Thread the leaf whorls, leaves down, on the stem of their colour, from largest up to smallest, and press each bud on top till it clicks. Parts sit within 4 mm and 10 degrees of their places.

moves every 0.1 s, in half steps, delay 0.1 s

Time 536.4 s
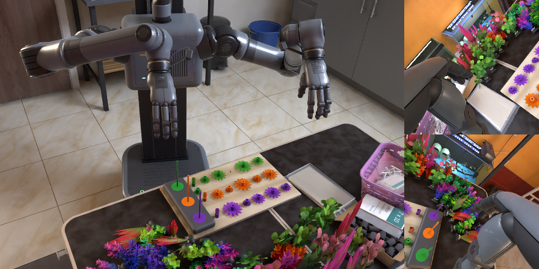C537 R483660476500600499516499401096t517487622i529606624m506607625r482607621e390630505 L588664511500600499485501599096t517513622i529394623m506393625r482393621e592676603

hold
Lm500502500
Lm500519499r501511501
Lm500544486r504542495
Li500501500m500555464r505563468
Lm500542457r504552450
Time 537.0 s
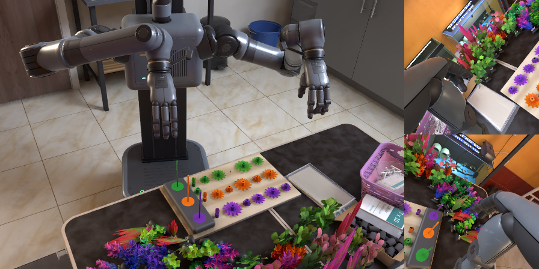C537 R483660476500600499516499401096t517487622i529606624m506607625r482607621e390630505 L588664511500600499485501599086t517513622i529394623m506427617r485422620e592676603

Lm500519469r501524457
hold
Lm500501494r500501493
Lm500500495r500500495
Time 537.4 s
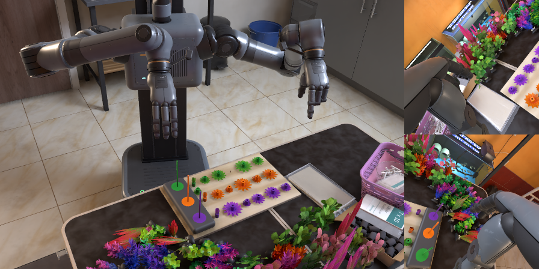C537 R483660476500600499516499401096t517487622i529606624m506607625r482607621e390630505 L588664511500600499485501599071t517513622i529395624m506456579r487460571e592676603

R500496500 L500496500r500499496
R500486500e500488500 L500486500e500488500
R500474500e500474500 L500474500e500474500
R498462501e500462500 L498462501e500462500
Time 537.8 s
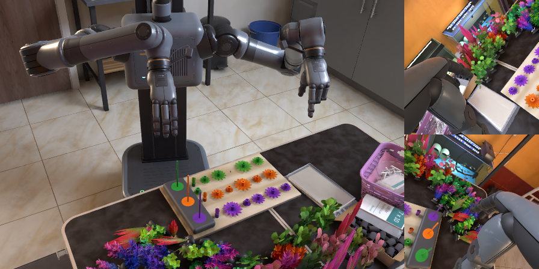C537 R483658476500600499516499401096t517487622i529606624m506607625r482607621e390629505 L588662511500600499485501599071t517513622i529395623m506456575r487460567e592675603

R498454501e500456500 L498454501e502456499
R500450500e500454500 L500448500e503452496
R500452500e502456499 L500452500e501454497
R500456500e500456500 L500456500e500456500
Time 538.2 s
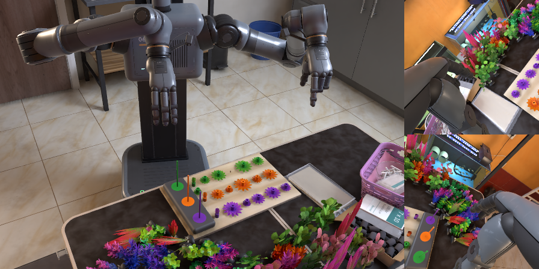C537 R483648476500600499516499401096t517487622i529606624m506607625r482607621e390620505 L588652511500600499485501599071t517513622i529395623m506456575r487460567e592666602

R500460500e500458500 L500458500e498458501
R500456500e500456500 L500456500e500456500
R500456500e500456500 L500456500e500456500
R500458500e500456500 L500458500e500458500
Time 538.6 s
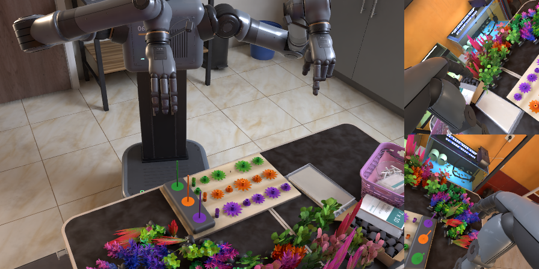C537 R483638476500600499516499401096t517487622i529606624m506607625r482607621e391610505 L588643511500600499485501599071t517513622i529395623m506456575r487460567e592656602

R498458501e500458500 L500456500e500458500
R498454501e500456500 L500456500e500456500
R500456500e500456500 L501458502e499458503
R500458500e500456500 L501458502e500458500
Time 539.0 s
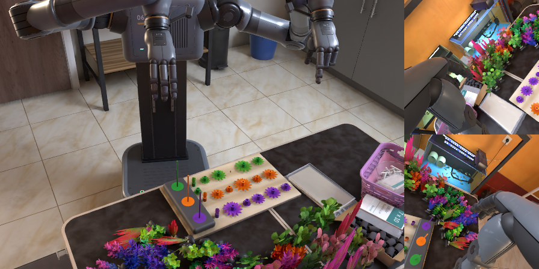C537 R483628476500600499516499401096t517487622i529606624m506607625r482607621e390601505 L588633511500600499485501599071t517513622i529395623m506456575r487460567e592646602

R500460500e500458500 L500458500e500458500
R500466500e500462500 L500464500e499462503
R500476500e499470498 L498478501e497472506
L498490501
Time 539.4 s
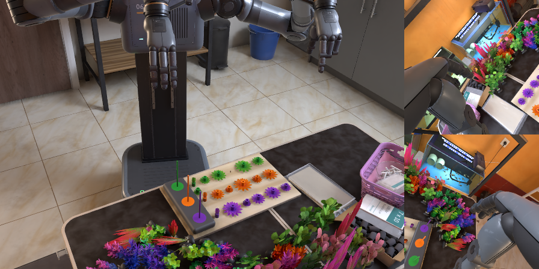C537 R483621476500600499516499401096t517487622i529606624m506607625r482607621e390592505 L588625511500600499485501599071t517513622i529395623m506456575r487460567e592638603

hold
hold
hold
L500498500
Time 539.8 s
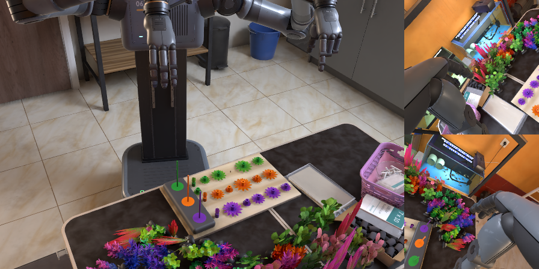C537 R483620476500600499516499401096t517487622i529606623m506607625r482607621e390590505 L588625511500600499485501599071t517513622i529395623m506456575r487460567e592636603

L500498500
Le496512489
Le491526475
Lt500499500i500503501e490530469
R486500499 L493510499500494504500t500494502i499512502
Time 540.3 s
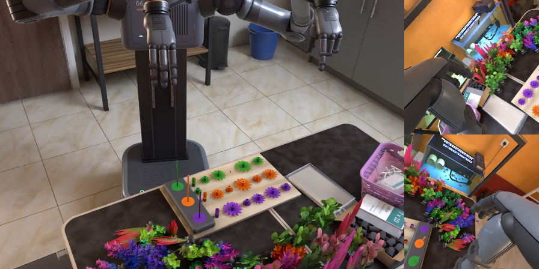C537 R483620476500600499516499401096t517487622i529606623m506607625r482607621e390590505 L588624511500600499485501599071t517513622i529395623m506456575r487460567e591639601

R466498496 L485526502499486510500t500488502i498516502e493510520
R437498494 L472546504498482513500t500486501i499513500e487516539
R413500491 L461562503496482514500t500489500i499510500e478532539
R399500487 L453574501496482514500t500491499i499510499
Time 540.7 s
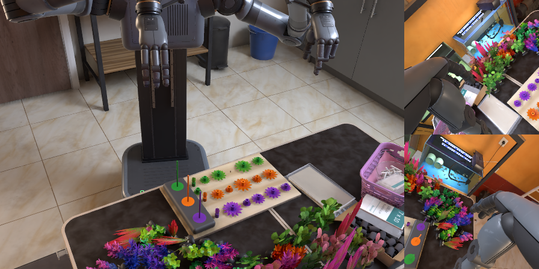C537 R476620475500600499516499401096t517487622i529606623m506607625r482607621e383590508 L585630511494600498476500597052t517502624i527410625m506456575r487460567e589643603

R398500485 L451580502499482514500t500489500i499512500e460552531
R418498488 L465566503497486511500t500487500i499511500e429596482
R446498493 L478544501498490508500t500488500i499512500e386636414
R465500494 L480530497498494505500t500491500i499512500e351632367
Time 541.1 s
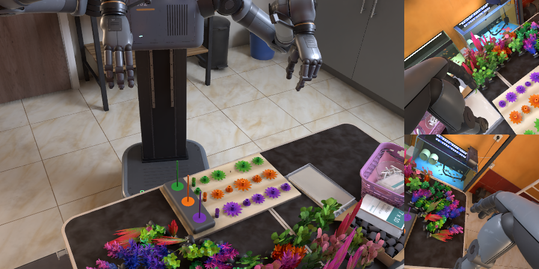C537 R455620473501600499516499401096t517487622i529606623m506607625r482607621e366591521 L575646512485599494464500593032t517489624i526424625m506456575r487460567e579657607

R466502492 L477530496501496506500t500493500i499508500e354590380
R462502493 L477530499503496505500t500492500i500505500e382550419
R460498497 L479530503502494504500t500490500i500503500e400530448
R444498494 L471546502499490507500t500499499i500504499e369524458
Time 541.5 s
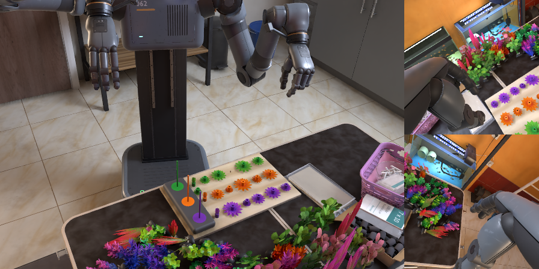C537 R447620471500600499516499401096t517487622i529606623m506607625r482607621e361591528 L571652511480598492460499592016t517478624i525435625m506456575r487460567e550678584

R423500490 L460568502500486512500t499500500i500502500e339516472
R423500490 L453578501500484512500t500497500e345504501
R442500493 L465554503499488507500i500503499r500500499e406498515
R470498496 Lt500499500i500499500r500500499e466498509
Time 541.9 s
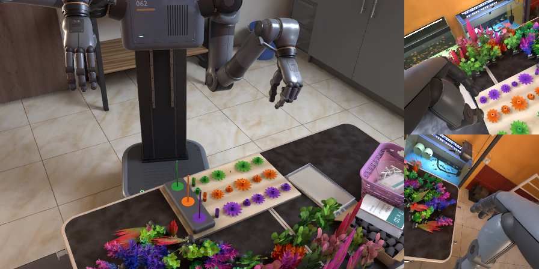C537 R433620469500600499516499401096t517487622i529606623m506607625r482607621e353588540 L563665512473596489451497587011t517475624i525438625m506456575r487460567e519681580

Lt500498500i500499500r500501500
L504502498r500500501
hold
hold
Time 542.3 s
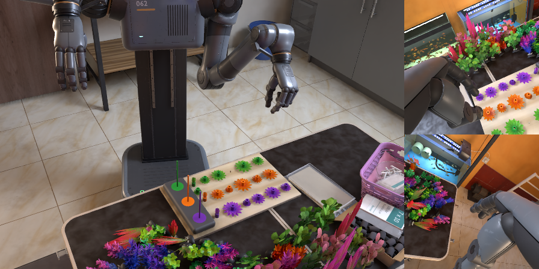C537 R429620469500600499516499401096t517487622i529606623m506607625r482607621e352587544 L562668512473595488449496586008t517471624i525438625m506456575r487460567e514681581

hold
hold
hold
hold
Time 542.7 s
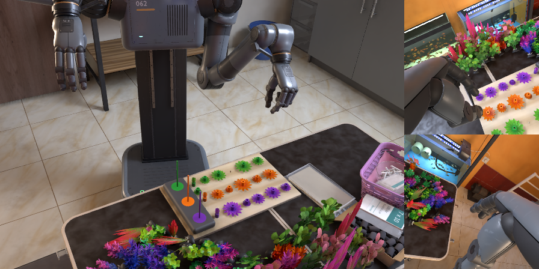C537 R429620469500600499516499401096t517487622i529606623m506607625r482607621e352587544 L562668512473595488449496586007t517470624i525438625m506456575r487460567e514681581

hold
hold
R500498500
R500496500
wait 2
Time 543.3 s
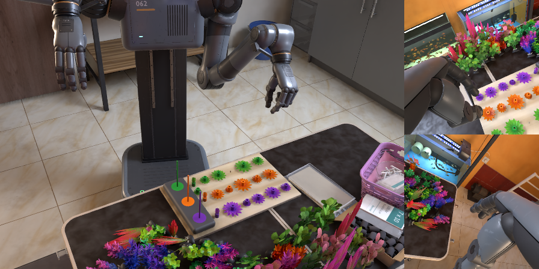C537 R429619469500600499516499401096t517487622i529606623m506607625r482607621e352587544 L562668512473596488449496586007t517470624i525438625m506456575r487460567e515681581

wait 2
L502498499
L506494494499496498500e513498507
L509492488498492496500e524500514
L510490485496490493500e531504519
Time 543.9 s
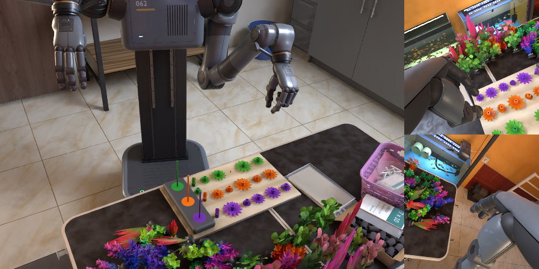C537 R429619469500600499516499401096t517487622i529606623m506607625r482607621e352587544 L562667511473596488448497586007t517470624i525438625m506456575r487460567e516681581

L512486480495488491500e542506522
L512484475494488489500e551504527
L509484470491488489500e559502532
L505486468490486490500e566500537
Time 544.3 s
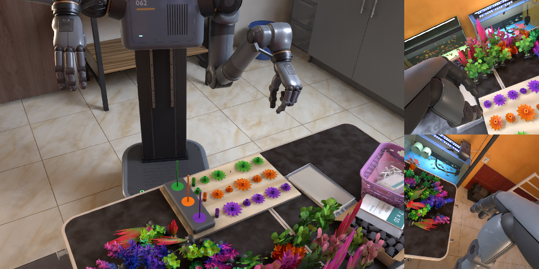C537 R429619469500600499516499401096t517487622i529606623m506607625r482607621e352587544 L565665507480597483442502581007t517470624i525438625m506456575r487460567e525682586

L500490466488488491500e573494542
L492496465488490491500e579486548
L486502467487492493500e584478549
L482508467485494494500e587470550
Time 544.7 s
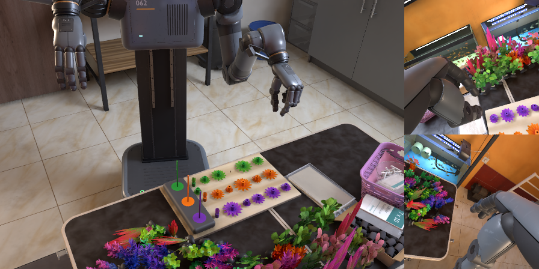C537 R429619469500600499516499401096t517487622i529606623m506607625r482607621e352587544 L565662499490596474435513575007t517470624i525437625m506456575r487460567e540681594

L477516471485498497500e589462549
L475522475485500502500e588452547
L472530481488502507500e586444544
L471538489490504510500e583434539
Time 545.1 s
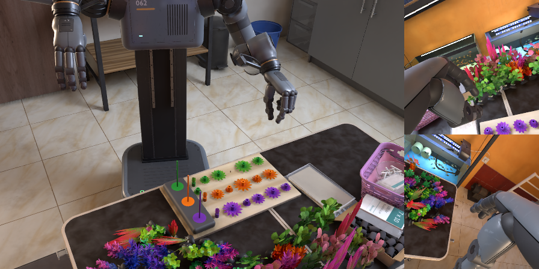C537 R429619469500600499516499401096t517487622i529606623m506607625r482607621e352587544 L560665492493593464434522572007t517470624i525437625m506456575r487460567e560672604

L472546499493504513500e579428536
L474552507496506514500e572422531
L477558517500506516500e564418524
L480562527505504518500e558416518
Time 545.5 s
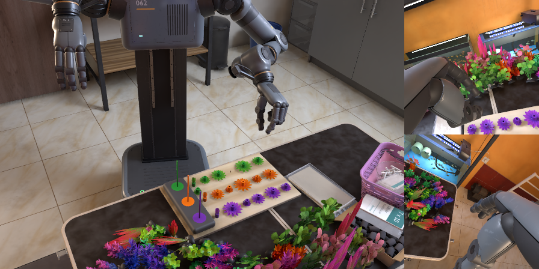C537 R429619469500600499516499401096t517487622i529606623m506607625r482607621e352587544 L554675491484590461435520573007t517470624i525437625m506456575r487460567e577657612

L484562534508502518500e551416510
L492560539511500519500e542418506
L496558543512500518500e533424502
L499552544513498516500e529430498
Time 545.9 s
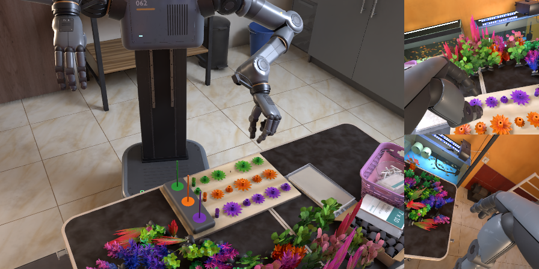C537 R429619469500600499516499401096t517487622i529606623m506607625r482607621e352587544 L550689499471589466434507575007t517470624i525437625m506456575r487460567e588639614

L503544542512496514500e522438495
R500500500 L505536538511496512500e516446496
L505530534510498510500e512454493
L506522527508498507500e509466495
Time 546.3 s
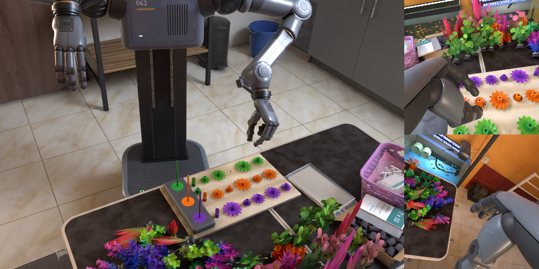C537 R429619469500600499516499401096t517487622i529606623m506607625r482607621e352587544 L550699508462589473432493573007t517470624i525437625m506456575r487460567e593626614

L505514518507498505500e506476494
L503506510e503486496
Le500496496
hold
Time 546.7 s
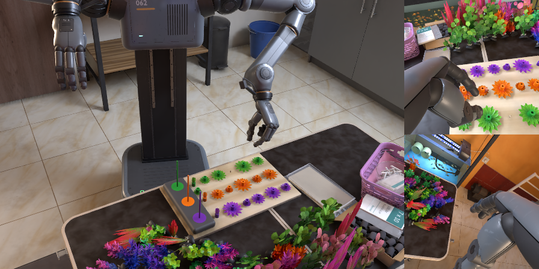C537 R429619469500600499516499401096t517487622i529606623m506607625r482607621e352587544 L550702512459588477432487572007t517470624i525437625m506456575r487460567e594621613

L500500500
hold
R500498500
R500494500 L500502500
R500484500e500486500 Le496504502
R500476500e500474500 Le495502503
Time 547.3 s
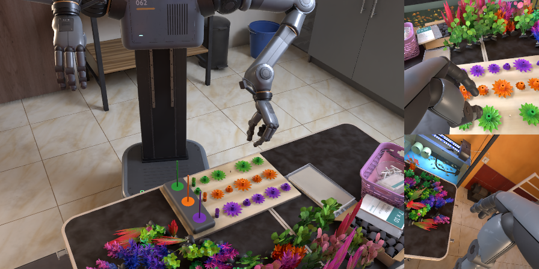C537 R429619469500600499516499401096t517487622i529606623m506607625r482607621e352587544 L550702512459588477432487572007t517470624i525437625m506456575r487460567e594621613

R500470500e500466500 Le492500502
R501468502e500466500 Le490500503
R500464500e500464500 Le489498504
R500464500e500464500 Le489498504
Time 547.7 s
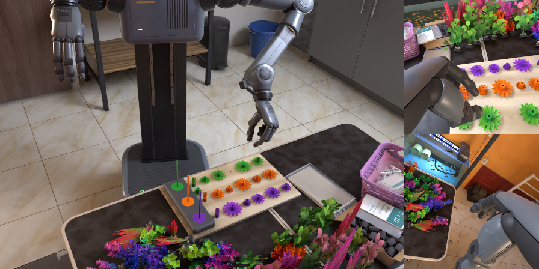C537 R429613469500600499516499401096t517487622i529606623m506607625r482607621e352580544 L551702512459588477432487572007t517470624i525437625m506456575r487460567e592621614

R500468500e500466500 Le490496503
R500474500e500474500 Le492496502
R500480500e500482500 L500498500e494496501
Re500490500
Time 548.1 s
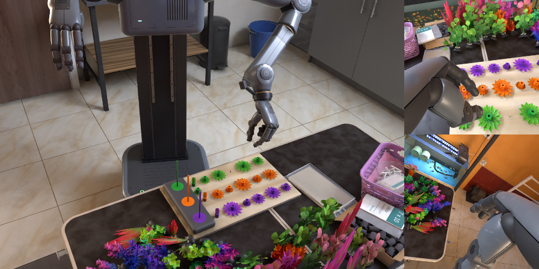C537 R429606469500600499516499401096t517487622i529606623m506607625r482607621e352573544 L551703512459588477432487572007t517470624i525437625m506456575r487460567e590620614

hold
hold
L498500501
L492510502
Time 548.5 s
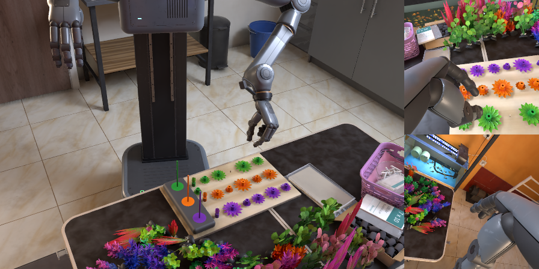C537 R429605469500600499516499401096t517487622i529606623m506607625r482607621e352572544 L550702512459588477432487572007t517470624i525437625m506456575r487460567e590620614

L482524505
L476540506
L476552506
L481548506
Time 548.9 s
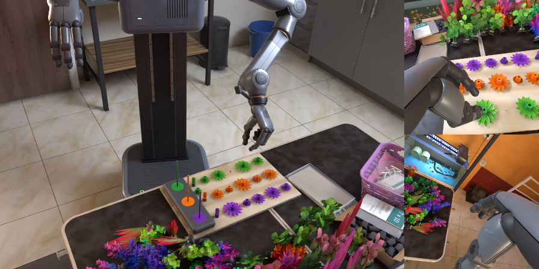C537 R429604469500600499516499401096t517487622i529606623m506607625r482607621e352572544 L547709513459588477432487572007t517470624i525437625m506456575r487460567e587625615

L489534504
L496518502
hold
hold
